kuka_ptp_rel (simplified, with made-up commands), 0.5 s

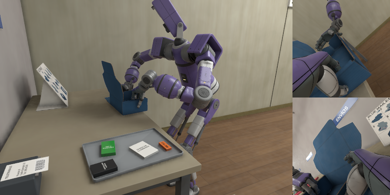R joints 44 80 -64 109 47 45 77, 406 -207 881, 16 97 -18, 94 -10 32, 96, tips 15 -27 114, 21 119 116, 4 120 117, -11 116 116. L joints 68 33 -46 113 -108 73 136, 442 11 849, 20 -10 -98, 13 99 -7, 15, tips 16 -30 124, 24 -60 124, 6 -60 124, -10 -44 56. Torso joints 385. Base. Camera 1020 979 1230, -53 -80 -29, -83 56 -1

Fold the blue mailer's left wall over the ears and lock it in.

R: PTP_REL {A1 -0.12, A2 -0.13, A3 0.06, A4 -0.20, A5 -0.09, A6 0.67, A7 -0.36}
L: PTP_REL {A1 0.20, A2 -0.68, A3 -0.38, A4 -0.02, A5 -0.60, A6 0.07, A7 0.62}
L: GRIP(3.2)
L: SET_thumb({thumb_x -0.5, thumb_y 0.2, thumb_z -0.4})
L: SET_index({index_x 0.2, index_y -1.6, index_z -0.6})
L: SET_middle({middle_x 0.0, middle_y -1.1, middle_z 0.0})
